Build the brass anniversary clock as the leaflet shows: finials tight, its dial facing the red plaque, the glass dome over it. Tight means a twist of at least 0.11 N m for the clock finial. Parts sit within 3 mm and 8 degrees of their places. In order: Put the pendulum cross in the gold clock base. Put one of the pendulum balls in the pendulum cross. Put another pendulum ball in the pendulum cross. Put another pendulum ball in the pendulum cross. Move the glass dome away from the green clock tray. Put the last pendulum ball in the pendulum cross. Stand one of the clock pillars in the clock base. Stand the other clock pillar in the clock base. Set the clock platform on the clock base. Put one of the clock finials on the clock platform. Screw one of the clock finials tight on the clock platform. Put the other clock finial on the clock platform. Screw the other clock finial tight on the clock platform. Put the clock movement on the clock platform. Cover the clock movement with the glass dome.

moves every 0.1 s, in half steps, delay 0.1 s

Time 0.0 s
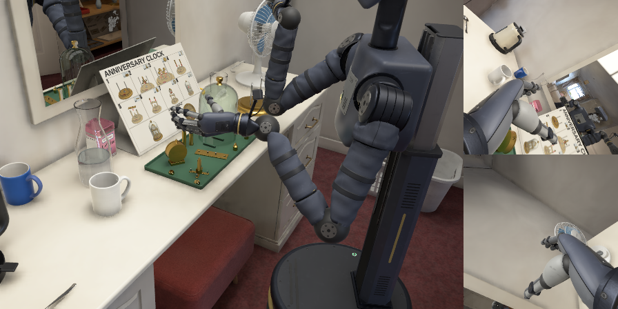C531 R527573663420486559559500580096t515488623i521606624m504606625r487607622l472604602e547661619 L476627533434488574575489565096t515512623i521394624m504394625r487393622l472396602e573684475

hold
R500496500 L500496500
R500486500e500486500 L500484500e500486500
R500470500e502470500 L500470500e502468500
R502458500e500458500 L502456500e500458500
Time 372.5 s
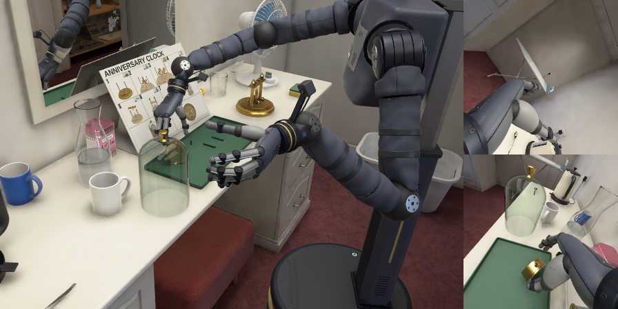C531 R462665556521597485443500418076t515502625i523593626m506593625r490540566l479539559e530600621 L494594418401488489490490599096t515512623i521394624m504394625r487393622l472396602e601647455

R502494498509468515500
R502494498509468517500
R504494498507468517500
R504492500507470517500
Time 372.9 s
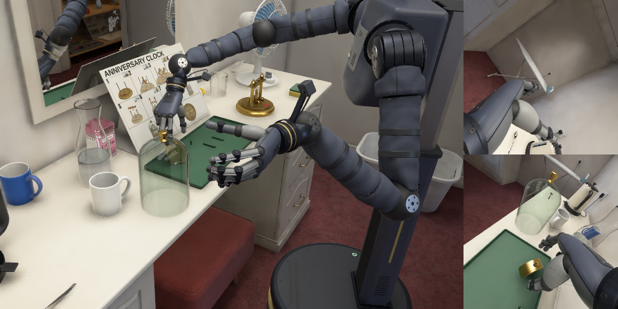C531 R463664556511599496464500407076t515502625i523593626m506593625r490540566l479539559e529598619 L494594418401488489490490599096t515512623i521394624m504394625r487393622l472396602e601647455

R506494499505470516500
R506494501503468516500
R506496501503468516500
R504496500502470518500
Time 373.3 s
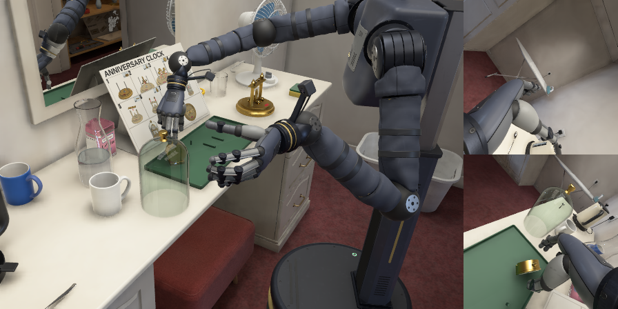C531 R463663556497600500490500401076t515502625i523593626m506593625r490540566l479539559e529598620 L494594418401488489490490599096t515512623i521394624m504394625r487393622l472396602e601647455

R506496501500470518500
R508496503498468518500
R508496503498468518500
R508498503497470516500e503498510
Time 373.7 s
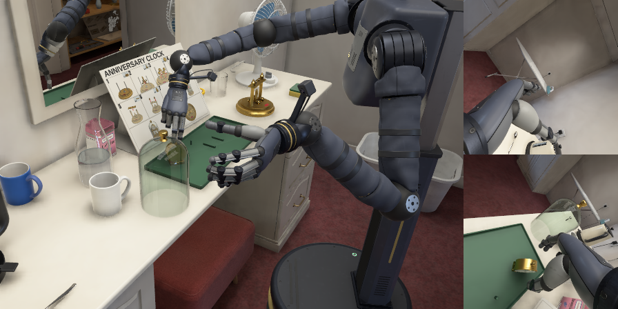C531 R464662556483599498514500401076t515502625i523593626m506593625r490540566l479539559e530598622 L494594418401488489490490599096t515512623i521394624m504394625r487393622l472396602e601647455

R508500505497472516500
R508502505497474514500
R508504503497476512500t500501500i500499500m500497500
R506502502497482510500t500510500i500490500m500489500
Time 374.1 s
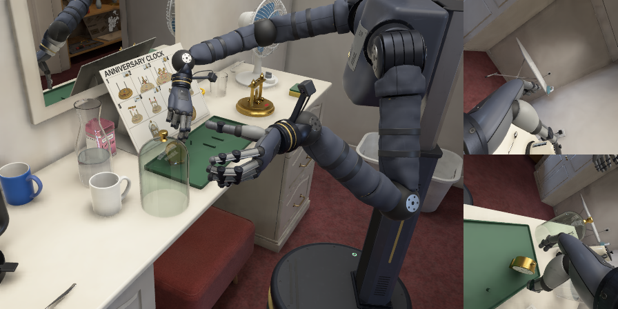C531 R465662556474596491533500406076t515502625i523592626m506592625r490540566l479539559e531599624 L494594418401488489490490599096t515512623i521394624m504394625r487393622l472396602e601647455

R504502502498486506500t500511500i500489500m500488500
R504502502498492504500t500510500i500489500m500490500
Rt500502500i500496500m500495500
Rt500502500i500496500
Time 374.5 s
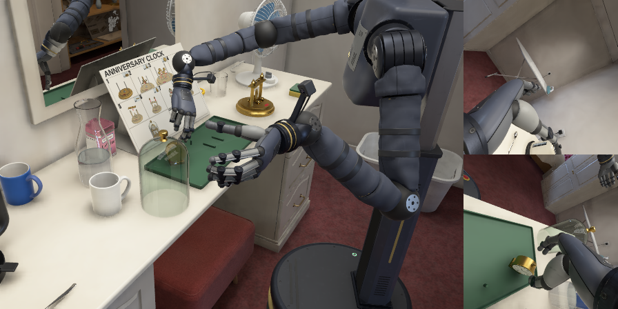C531 R466662557471595488539500408053t515512625i523581626m506580625r490540566l479539559e532600625 L494594418401488489490490599096t515512623i521394624m504394625r487393622l472396602e601647455

Rt500503500
Rt500499500i500499500
R500502500t500504499i500497499m500497499
R496516498t500501500i500499500m500499500
R494534498t500506499i500497499m500497499r500500499
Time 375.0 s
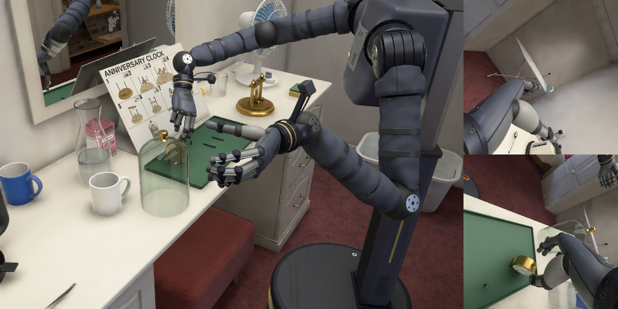C531 R465665556471595488539500408047t515515624i523577625m506577625r490540566l479539559e532601624 L494594418401488489490490599096t515512623i521394624m504394625r487393622l472396602e601647455

R490544495500502498500t499500500i500501500m500501500r500500501
R488546495
R492538497t500498500r500500501
R494526499
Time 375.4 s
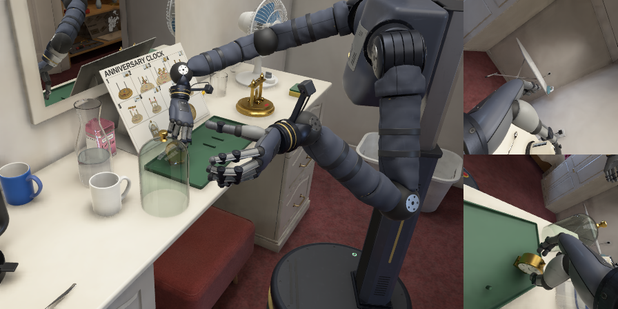C531 R463674556472595488538500408047t515515624i523578625m506578625r490540566l479539559e532605616 L494594418401488489490490599096t515512623i521394624m504394625r487393622l472396602e601647455

R496514500
R498508500
hold
hold
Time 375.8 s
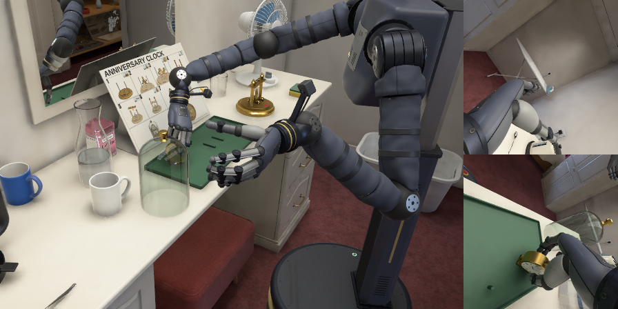C531 R463675555472595488538500408048t515515624i523578625m506578625r490540566l479539559e532606614 L494594418401488489490490599096t515512623i521394624m504394625r487393622l472396602e601647455

Rt500503500i500498500m500498500
Rt500505500i500496500m500496500
Ri500496500
Rt500504500i500496500m500496500
Rt500504500i500496500m500496500
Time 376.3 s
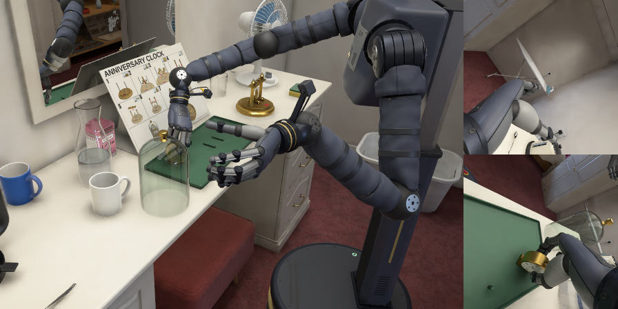C531 R463675556472595488538500408038t515520624i523573625m506573625r490540566l479539559e532606614 L494594418401488489490490599096t515512623i521394624m504394625r487393622l472396602e601647455

Ri500496500m500496500
Rt500503500i500496500m500496500
Rt500503500i500496500m500496500
Rt500504500i500496500m500496500
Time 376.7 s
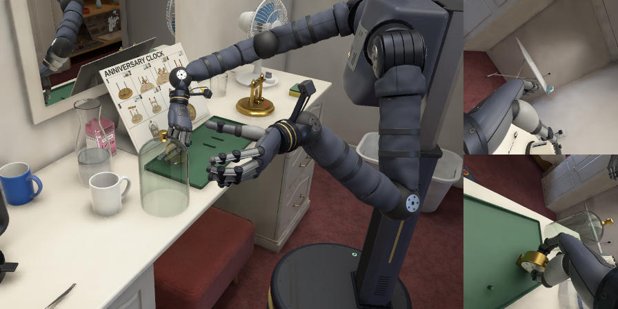C531 R463675556472595488538500408030t515523624i523568625m506569625r490540566l479539559e532606614 L494594418401488489490490599096t515512623i521394624m504394625r487393622l472396602e601647455

Ri500496500m500496500
Rt500504500i500496500m500496500
Rt500504500i500501500m500496500
Rt500509498i500496499m500497499r500500499
Rt502522493i499490497m500491496r500500497l500500498
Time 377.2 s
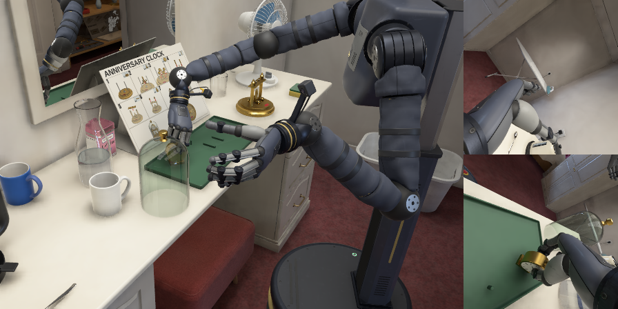C531 R463675556472595488538500408024t515527625i523566625m506565625r490540566l479539559e532606614 L494594418401488489490490599096t515512623i521394624m504394625r487393622l472396602e601647455

R500500500t503532487i498484495m499486493
R500498500m499485493r500500497l501500497
R500494500t503532487i498483494m499484493r500500497
R500486500r500500497l501501498
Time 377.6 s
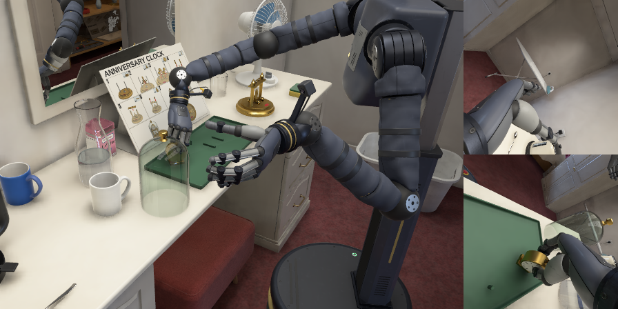C531 R463675556472595488538500408021t516529624i524565625m506565625r490540562l479539556e532606614 L494594418401488489490490599096t515512623i521394624m504394625r487393622l472396602e601647455

R500482500t503531487r500500497l500500498
R500478500
R502476500r500500497l500500498
R502482500
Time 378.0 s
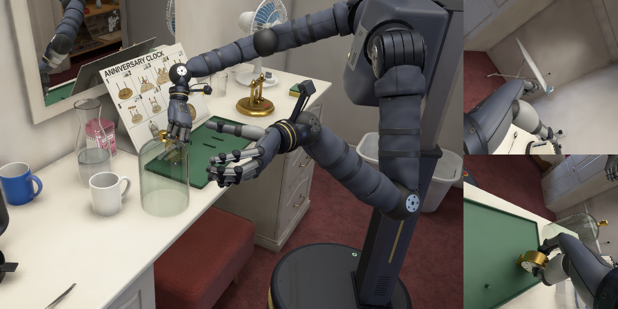C531 R463671556472595488538500408021t516529624i524565625m506565625r490540560l479539554e531604617 L494594418401488489490490599096t515512623i521394624m504394625r487393622l472396602e601647455

R500492500
Rr500501498l500501498
hold
R502498500
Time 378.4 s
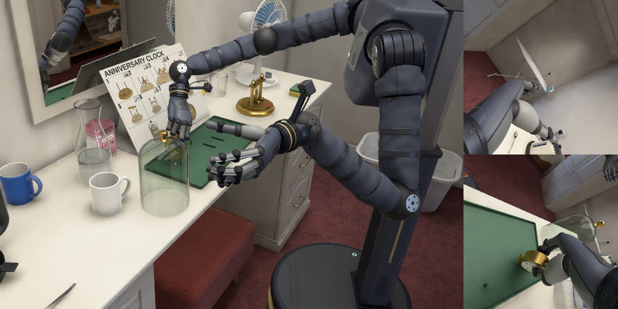C531 R463670556472595488538500408021t516529624i524565625m506565625r490540557l478541552e531604617 L494594418401488489490490599096t515512623i521394624m504394625r487393622l472396602e601647455

R507490511r499501499l500501499e502492524
R516480527500502500500e506488553
R526472544500512500500e517486586
R535468557500522500500r500502500e529484605
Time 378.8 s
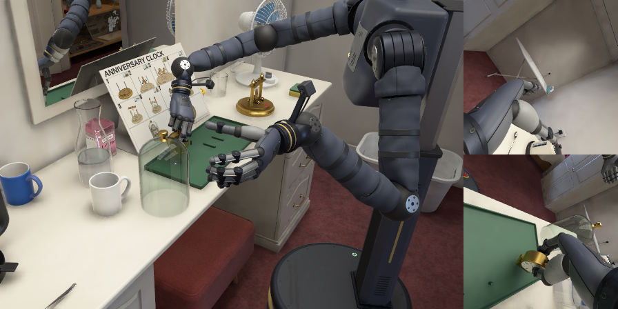C531 R466666561471595490535500406021t516529624i524565625m506565625r490541556l478542551e533602628 L494594418401488489490490599096t515512623i521394624m504394625r487393622l472396602e601647455

R541464566498530500500e539478612
R543464566498534500500e545470608
R543466564500536500500
R539468562500538498500
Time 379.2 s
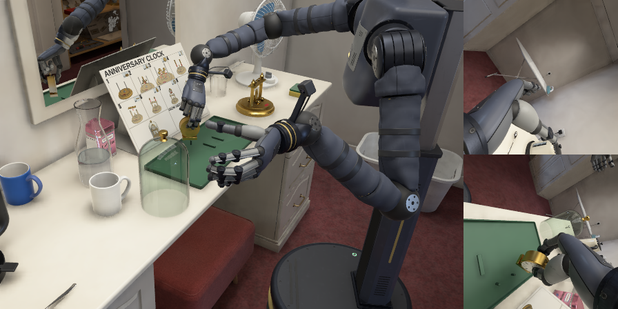C531 R475659575469595497511500401021t516529624i524565625m506565625r490543556l478542551e542596651 L494594418401488489491490599096t515512623i521394624m504394625r487393622l472396602e601647455

R537470557498538498500
R537472555498538500500
R536474553500538500500
R532474553500538498500
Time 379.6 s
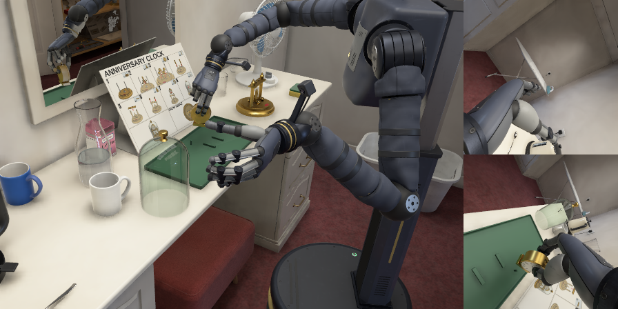C531 R484652589470595506478500402021t516529624i524565625m506565625r490543556l478542551e553589665 L494594418401488489491490599096t515512623i521394624m504394625r487393622l472396602e601647455

R530476551500538498500
R532478551500538500500
R532478549500538500500
R530478549500538500500
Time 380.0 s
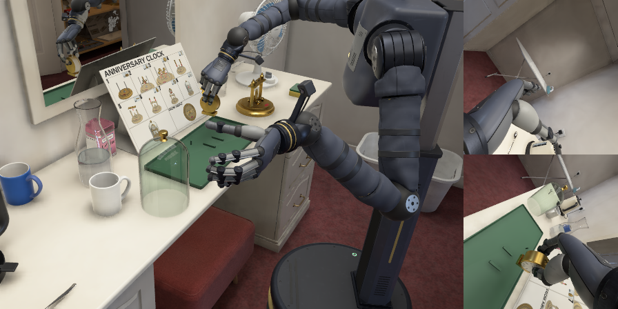C531 R490648601473595514452499412021t516529624i524565625m506565625r490543556l478542551e564585674 L494594418401488489490490599096t515512623i521394624m504394625r487393622l472396602e601647455

R530480549500538498500
R528480549500538498500
R528480549500538500500
R530480549500538500500
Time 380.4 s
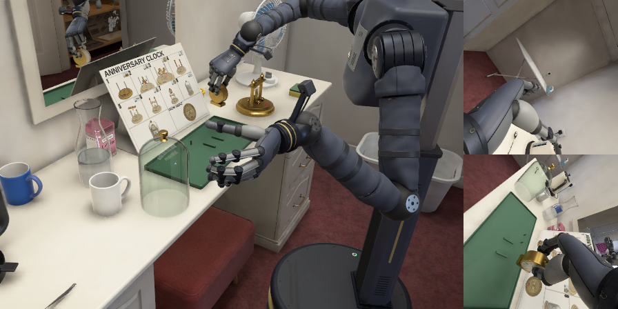C531 R496644610477595520432499427021t516529624i524565625m506565625r490543556l478542551e573584679 L494594418401488489490490599096t515512623i521394624m504394625r487393622l472396602e601647455

R530482549500536500500e539486517
R528482549500536500500
R528482549500538500500
R530482551500538498500
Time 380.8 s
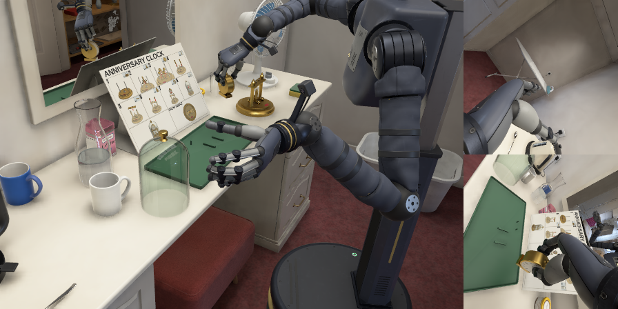C531 R503640622484595526412499452021t516529624i524565625m506565625r490543556l478542551e582582683 L494594418401488489490490599096t515512623i521394624m504394625r487393622l472396602e601647455

R530482551500538498500
R532484553502538500500
R532484553502538500500
R532484553500538500500
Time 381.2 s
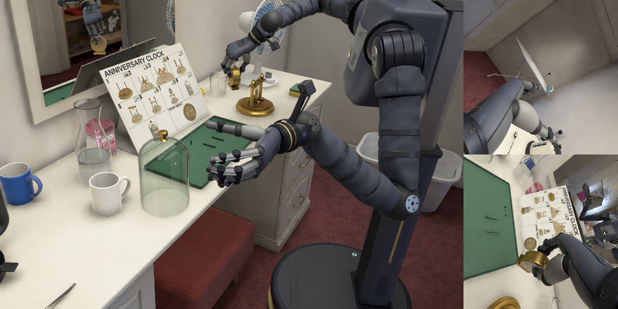C531 R510637633491595529403499476021t516529624i524565625m506565625r490543556l478542551e591580685 L494594418401488489490490599096t515512623i521394624m504394625r487393622l472396602e601647455

R531486555500538498500
R533486559500536498500
R535486559500536500500
R537488561502538500500
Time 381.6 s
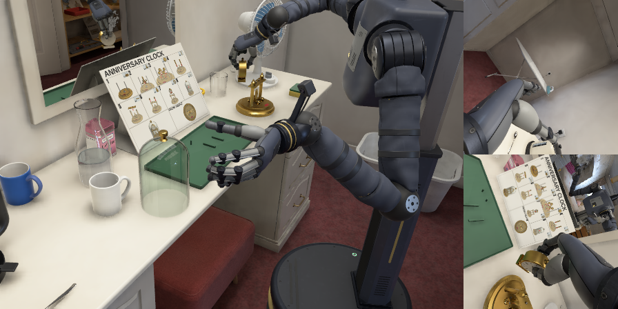C531 R517634645500595530400499503021t516529624i524565625m506565625r490543556l478542551e600577686 L494594418401488489490490599096t515512623i521394624m504394625r487393622l472396602e601647455

R538492567502538500500
R540496572500538500500
R542504572500536498500
R542512570500532498500
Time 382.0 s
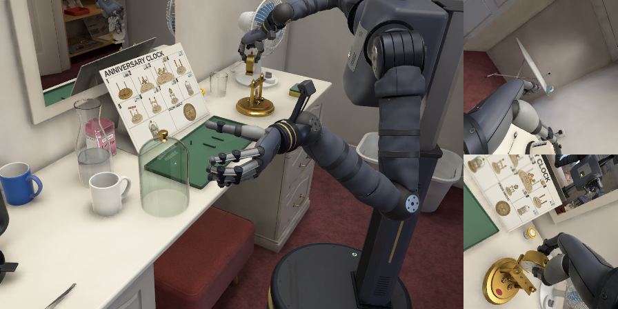C531 R528634662510595528406499534021t516529624i524565625m506565625r490543556l478542551e610574687 L494594418401488489490490599096t515512623i521394624m504394625r487393622l472396602e601647455

R535526559502524500500t504531487i497482494m499483493r500500499
R526536544502516500500
R516538525
R507534513
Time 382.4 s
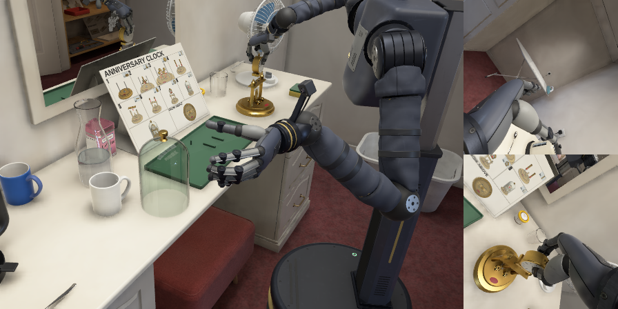C531 R533640670512595528410499543021t516529624i524565625m506564625r490543556l478542551e616573686 L494594418401488489490490599096t515512623i521394624m504394625r487393622l472396602e601647455

R504522504
hold
hold
hold
hold
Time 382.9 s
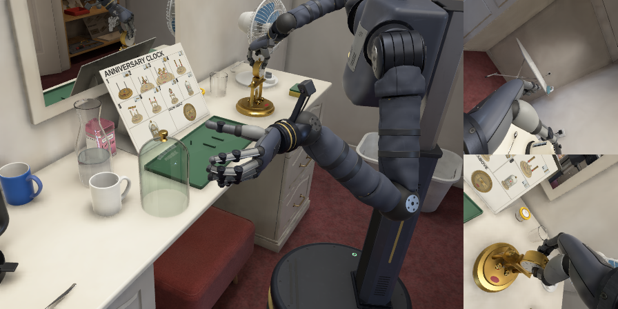C531 R533643671512595528410499543021t516529624i524565625m506564625r490543556l478542551e616573686 L494594418401488489490490599096t515512623i521394624m504394625r487393622l472396602e601647455

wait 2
R498504498498498502500
R498508498498496502500
R500508500
R500508500
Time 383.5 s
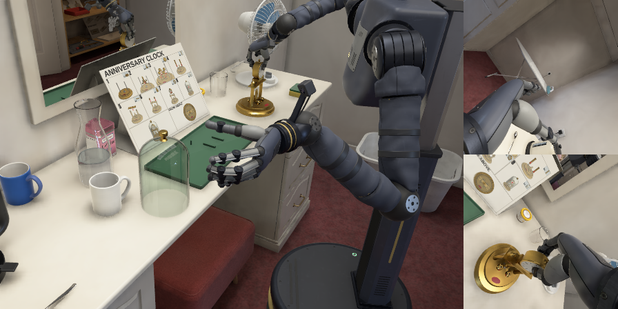C531 R533645671511596527409499541021t516529624i524565625m506564625r490543556l478542551e617573686 L494594418401488489490490599096t515512623i521394624m504394625r487393622l472396602e601647455

R500508498
R500508498
R500508500
R500506500
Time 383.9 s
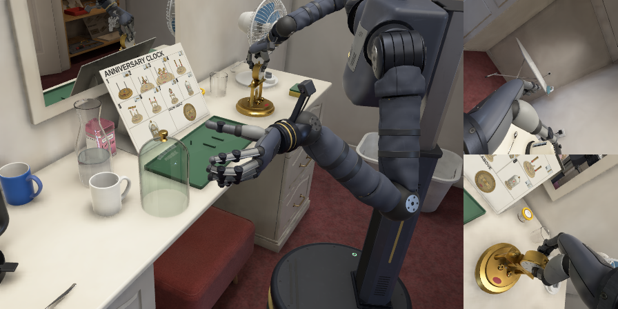C531 R533647671511596527409499541021t516529624i524565625m506564625r490543556l478542551e616573686 L494594418401488489490490599096t515512623i521394624m504394625r487393622l472396602e601647455

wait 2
R500502500t502520494i498489497m500490496
Rt500503499i500498499m500498499
Rt500499500i500501500m500501500
Rt500498500i500503500m500502500
